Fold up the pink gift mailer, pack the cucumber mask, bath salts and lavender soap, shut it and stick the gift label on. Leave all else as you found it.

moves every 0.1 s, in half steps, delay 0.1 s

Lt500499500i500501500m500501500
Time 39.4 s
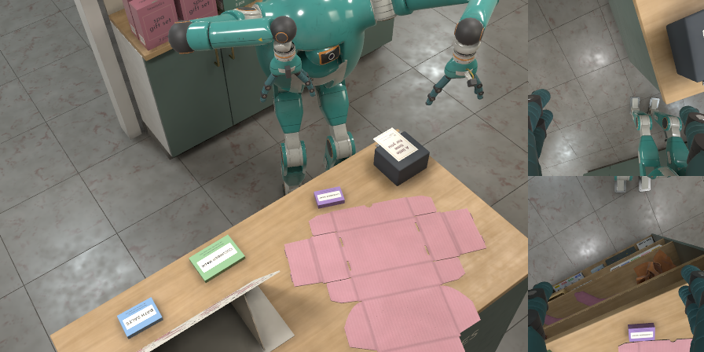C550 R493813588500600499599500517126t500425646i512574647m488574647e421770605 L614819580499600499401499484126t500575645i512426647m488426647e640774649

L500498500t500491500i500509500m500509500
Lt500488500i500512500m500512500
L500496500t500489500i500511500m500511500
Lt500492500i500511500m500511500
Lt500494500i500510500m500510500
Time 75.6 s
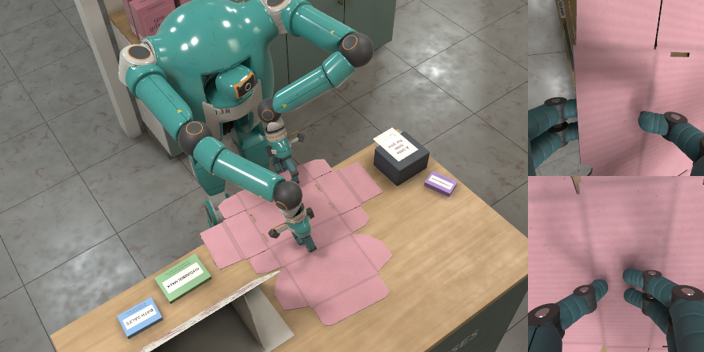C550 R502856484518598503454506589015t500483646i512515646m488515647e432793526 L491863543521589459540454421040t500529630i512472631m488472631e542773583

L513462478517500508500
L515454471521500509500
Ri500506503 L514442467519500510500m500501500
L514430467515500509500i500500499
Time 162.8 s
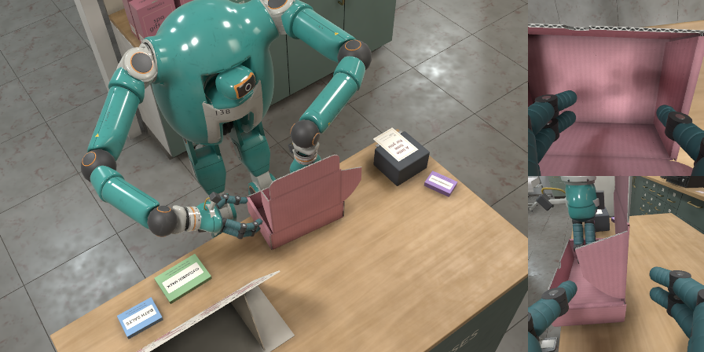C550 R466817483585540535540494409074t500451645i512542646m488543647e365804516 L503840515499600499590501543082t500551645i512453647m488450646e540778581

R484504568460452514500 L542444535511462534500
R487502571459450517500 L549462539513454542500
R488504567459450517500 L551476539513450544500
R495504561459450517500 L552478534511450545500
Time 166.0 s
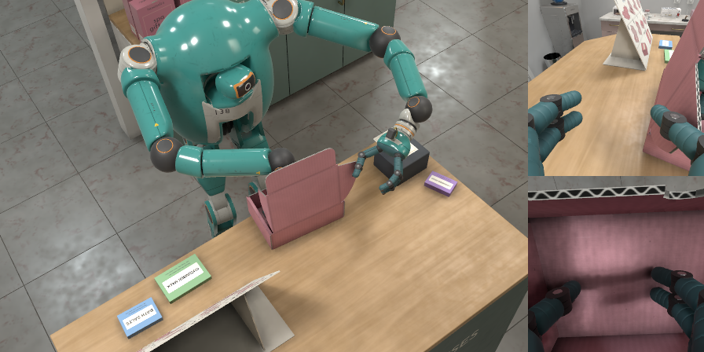C550 R488857510501600499589499545071t500455646i512543646m488543646e413797517 L546818506440537429425506566070t500544645i512457647m488457646e568799621

L442502523501522498500t500495500i500505500m500505500
Rt500501500m500506501 L438500509500518498500t500495500i500505500m500505500
Ri500505501 L442502498500516500500t500496500i500505500m500505500
L446502489502514500500t500496501i500505500m500505500
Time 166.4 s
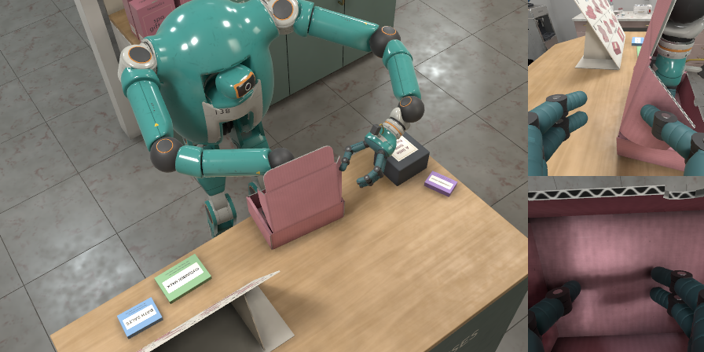C550 R489857510501600499589499545071t500455646i512543647m488543647e413797517 L533819512429538441439508579052t500533644i512464647m488464646e568800621

L456500482502512500500t500497501i500505500m500505500
Rm500507501 L469498483500508500500t500497501i500505500m500505500
Rm500507500 L480500485500506500500t500497501i500505500m500505500e493496481
Ri500505500 L484500485500504500500t500496500i500505500m500505500e493494481
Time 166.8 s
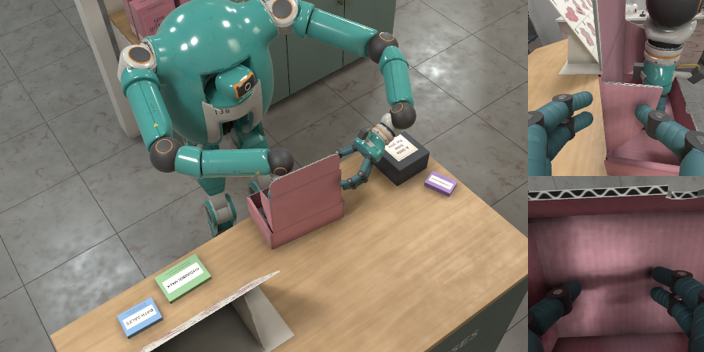C550 R488857509502600500589499545071t500455646i512544647m488544647e413797517 L525819510425538447445507583042t500528645i512469647m488469646e565801616

Rt500499500 L486500485500504500500t500496500i500505500m500505500e494498483
L488500486t500499500i500505500m500505500e492500485
L490502486t500502500i500505500m500505500e495502487
L491500488i500505500m500505500e495498489
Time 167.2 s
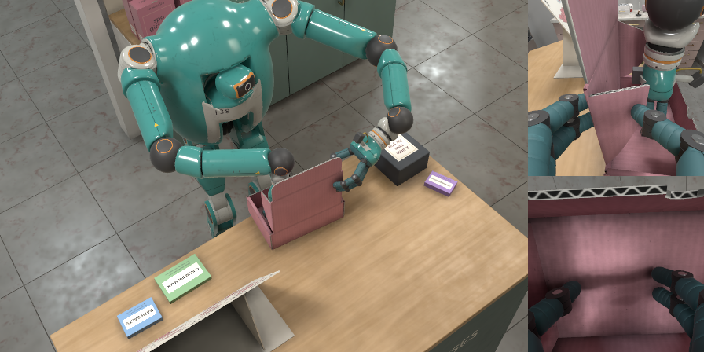C550 R488857509502600500589499545072t500455645i512544646m488546646e413797517 L522819508423538449448507585032t500524645i512474647m488475646e564800612

Rm500504500 L493504489i500505500m500505500
L495500489i500500499m500505500
Ri500506501 L495502489i500499500m500505500
Rm500503501 L496500491t500501500m500505500
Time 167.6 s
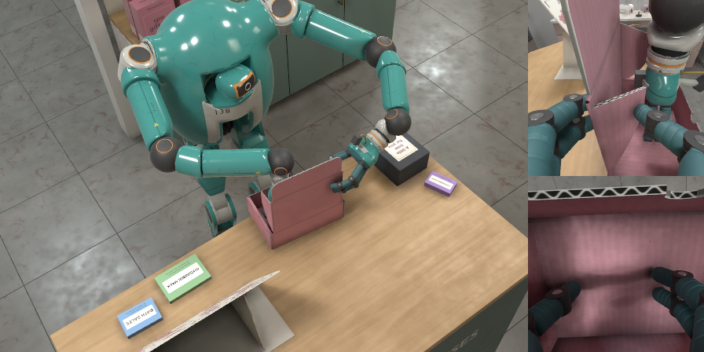C550 R488857509502600500589499545072t500455645i512544646m488546646e413797517 L520819506423538449448508585030t500527645i512478646m488481647e563800610

Rt500499500 L498502492m500505500
L498502492t500495499i500503499m500503499
L498502492t500494499i500504499
L499502494t500493499i500505499m500502499
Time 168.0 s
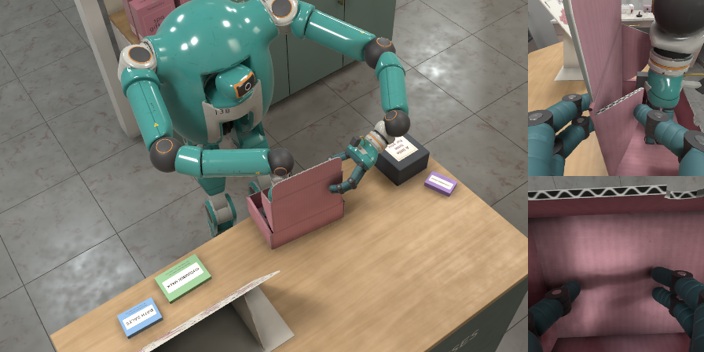C550 R488857510502600500589498545073t500455645i512544647m488545647e413797517 L519819505423538449448508585027t500526645i512478646m488484646e562800609

Ri500507501m500502501 L499500496t500494499i500504499m500504499
Rt500499501 L500500498t500494499i500505499m500506498
Lt500494499i500505499m500507498
Lt500493498i500505499m500508498
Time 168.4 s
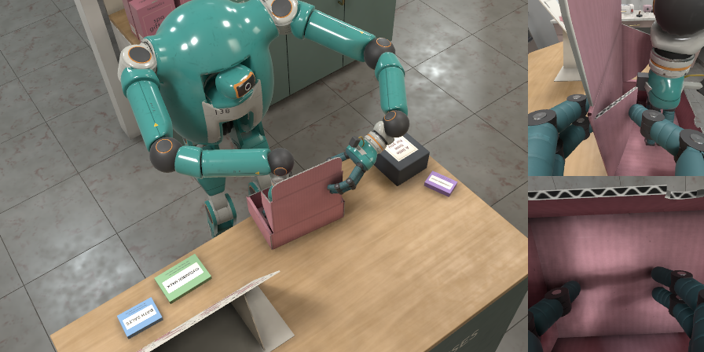C550 R488857510502600500589498545073t500455645i512544647m488545647e413797517 L519819504423538449448508585020t500521644i512483645m488485646e562800608

Rm500502500 L502502500t500493498i500505499m500508498
Lt500492498i500505499m500508498
Ri500507500m500501500 Lt500493498i500505499m500508498
Lt500492498i500506499m500509497
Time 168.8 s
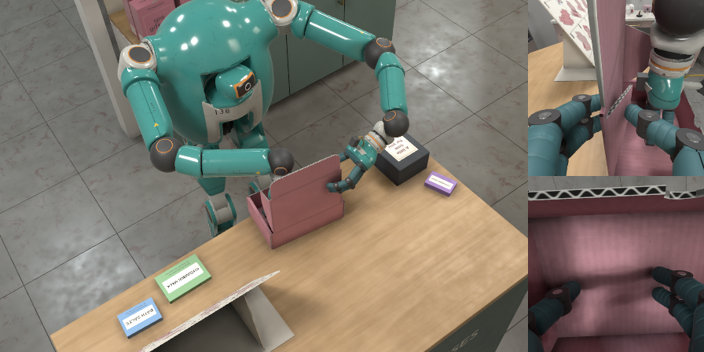C550 R488857510502600500589499545073t500455646i512544647m488545647e413797517 L519819504423538449448508585011t500517643i512488645m488489645e562800609

Lt500492497i500506498m500510496
Lt500492497i500506498m500510496
Lt500492497i500506498m500511496
L502502501t500491497i500506498m500511496
Rt500498500m500500501 Lt500490497i500506498m500511496
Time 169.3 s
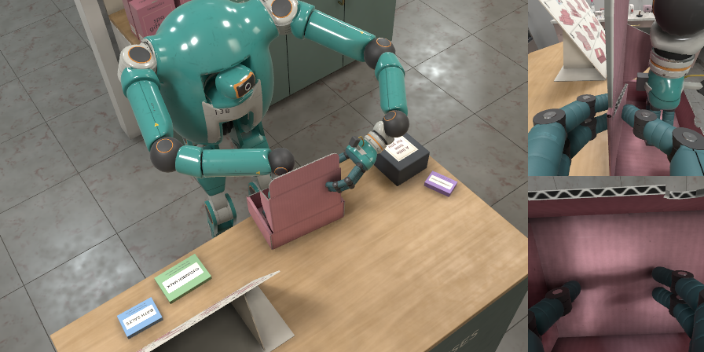C550 R488857510501600500589499545073t500455646i512544647m488545647e413797517 L519819504423538449447508585004t500513643i512492644m488492645e562800609

Rm500500501 Lt500489496i500507497m500512495
Rm500499500 Lt500488495i500508497m500514494
Lt500486494i500510496m500516493
R500520498t500489500i500515499m500510500 L505502497t500493497i500505498m500508497
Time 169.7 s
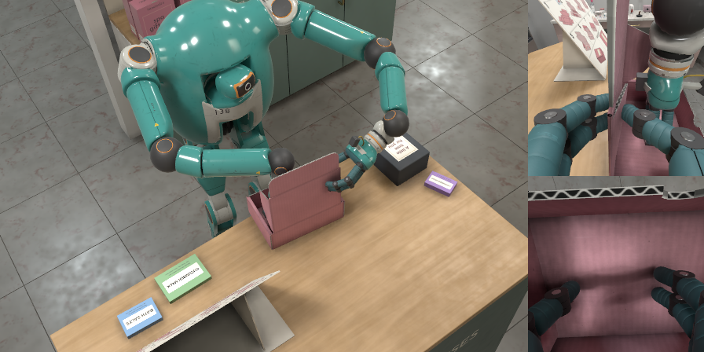C550 R489857510502600499589499545074t500454645i512546647m488545647e413797517 L519819505423538449448508585003t500513644i512492644m488492646e562800609

R502518491t500486500i500518499m500513500 L509502494t500501500i500499500m500499500
R506518484t500485499i500518499m500515500 L518502491t500501500i500498500m500498500
R508518473t500488499i500503500m500514500 L530502488t500502500i500497500m500497500
R513518468i500494501m500512500 L540502488t500503500i500496500m500496500
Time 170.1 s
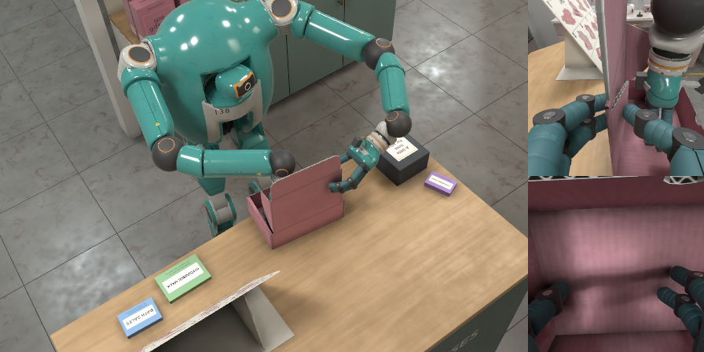C550 R490857508502600500589498546099t500442645i512563646m488553646e414797518 L521819504423538449447508585008t500515644i512490645m488490646e562800608

R514516467t500497500i500492501 L547502490t500508500i500491500m500488500
R512516472t500504500i500499500m500502500 L551502497t500519500i500481500m500480500
R507516478t500512501i500496501m500493501 L551502506t500529500i500473501m500474501
R504502484t500520502i500491502m500485502 L557502521t500534498i500471501m500473500
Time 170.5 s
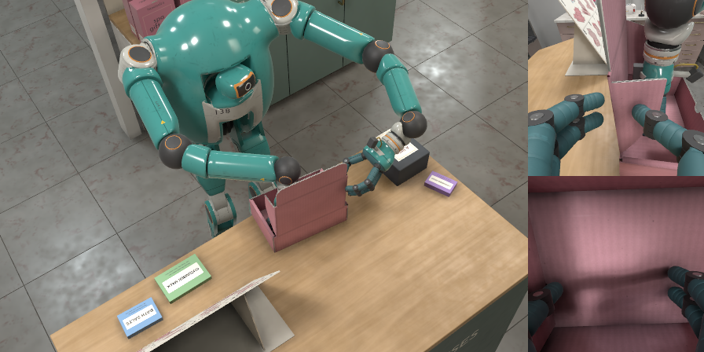C550 R493857502501600500589499545106t500437644i512560646m488562646e418797519 L531818503423538449447508585036t500529645i512476645m488476646e561800606

R502476491t500528501i500483503m500479502 L568504539t500525500i500474501m500474500
R504458499500514500500t500528499i500481502m500478501 L581502552501496498500t500510500e525486543
R507454502500538500500t500515499i500489501m500488500 L589500558503492489500t500501501
R508466506500556502500t500481500i500508498m500511499e509478504 L565502562508498473500
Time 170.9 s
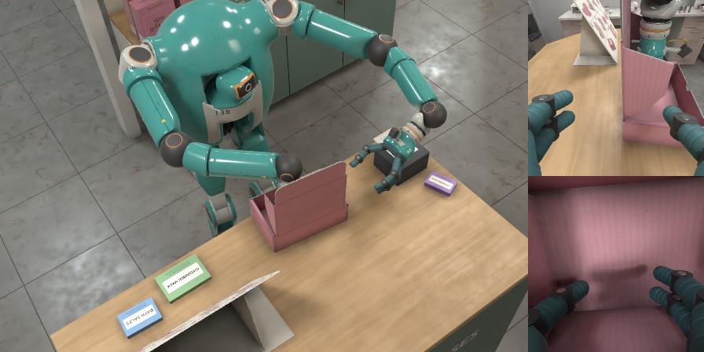C550 R493851501501600500593499538058t500467645i512544648m488540648e420794519 L547819512425540447446508584092t500557645i512447647m488448647e564798611

R510472506500564500500e511480503 L516504564513514455500
R509474504500566500500m500513499e509484504 L479504563517528446500
R509474504500566500500 L464502561519532444500
R510476506500566500500 L459504560519534444500
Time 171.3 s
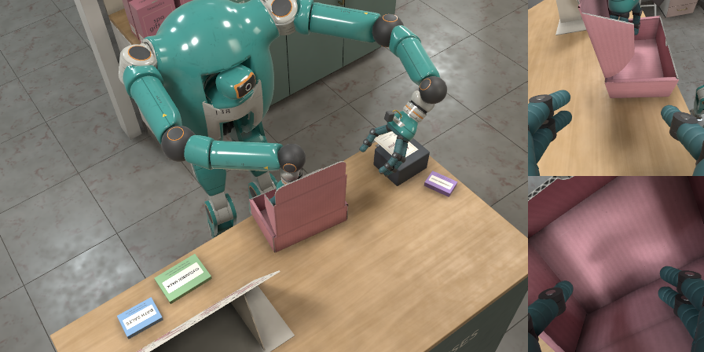C550 R495844502501600499600499491090t500446646i512553647m488553647e422790520 L550819526438568461461516591092t500556645i512446647m488446647e569788621

R512474505500566500500 L460502562519534444500
R512472505500568502500 L458504562519534444500
R510474506502568500500 L458504562519532444500
R509474504500568500500 L456504561519534444500
